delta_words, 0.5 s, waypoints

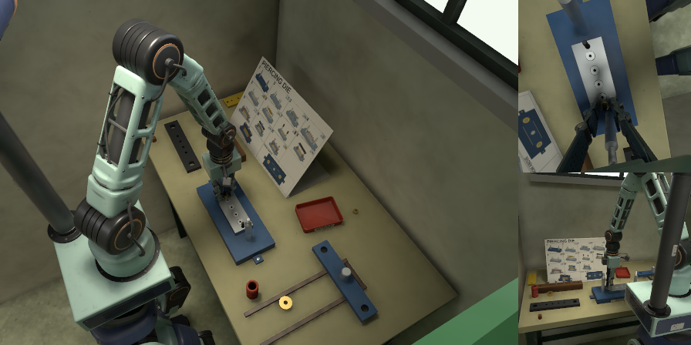R -89 1026 690, 0 100 1, -88 0 -47, 26. Base. Camera 1099, 1 80 60, 100 -2 0

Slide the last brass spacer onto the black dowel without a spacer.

R right 13 up 41 near 1 tipaway 0 open 4 B500500500
